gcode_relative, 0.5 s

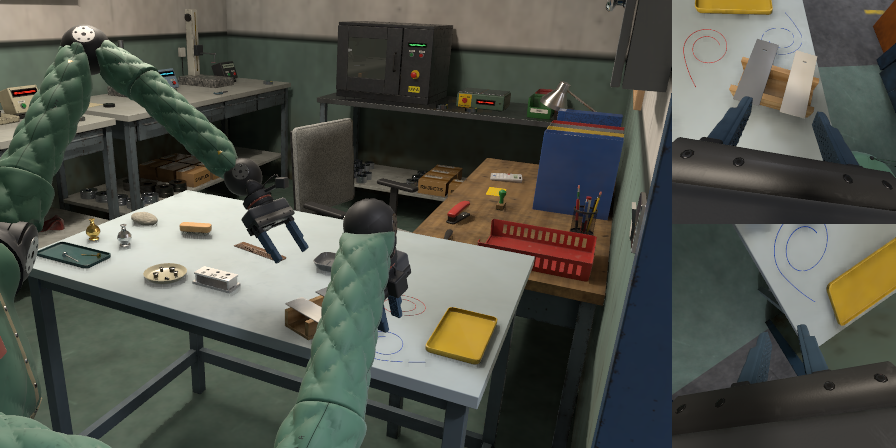R 819 -9 141, 26 19 -95, 73 60 32, 32. L 666 302 146, 48 -54 -69, -78 -63 -4, 72. Camera 552 -936 676, 16 92 -35, 99 -16 3

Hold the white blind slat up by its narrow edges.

T1 G91 G1 X41.6 Y40.3 Z-26.6 A-7.9 B5.7 C17.9 S31.8
T2 G91 G1 X20.7 Y-25.2 Z-25.1 A0.6 B2.0 C-2.1 S72.0
